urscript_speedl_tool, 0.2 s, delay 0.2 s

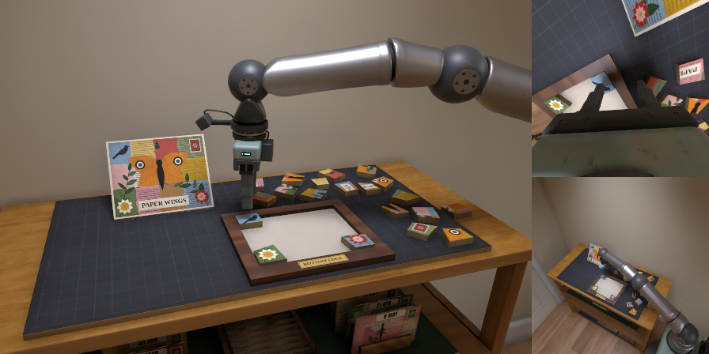R -28 384 798, -1 100 0, 7 0 100, 61. Base. Camera 449, 1 40 92, 100 -1 0

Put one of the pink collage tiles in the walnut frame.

speedl(in_tool([0.084, 0.176, 0.000, 0.00, 0.00, 1.88]), a=5)
rq_move(113)
set_base([0.000, 0.000, 0.00])
